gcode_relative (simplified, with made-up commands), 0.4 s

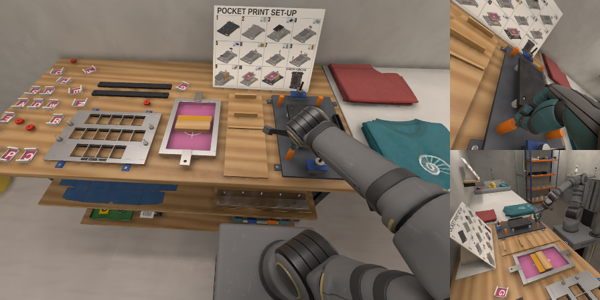R 371 -27 79, 0 0 -100, 87 -50 0, 0, tips 11 37 104, 18 41 105, 4 41 104. Base. Head 3 54. Camera 12 162 542, 58 3 -81, 5 -100 0

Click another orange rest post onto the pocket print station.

G91 G1 X1.9 Y-46.2 Z0.4
M100 (thumb) -2.2 -10.1 4.5
M100 (index) 1.1 7.2 2.6
M100 (middle) -0.3 2.8 1.8
